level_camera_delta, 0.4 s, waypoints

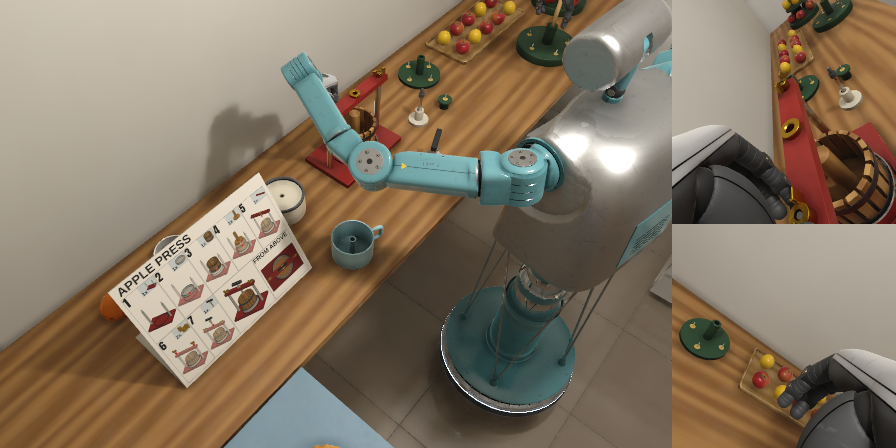R 596 907 1402, 0 100 0, -58 0 81, 70, tips 15 4 124, 21 89 125, 4 89 125. L -39 984 1111, 0 100 0, -38 0 -93, 19, tips 21 -29 123, 20 -63 125, 4 -62 124. Base. Camera 1221, -1 80 60, 100 2 0

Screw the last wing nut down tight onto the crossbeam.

R500500499500500500501t500499499i500500500m500500500 L501499501501515500484t495490498i501507498m500501500 B500500500
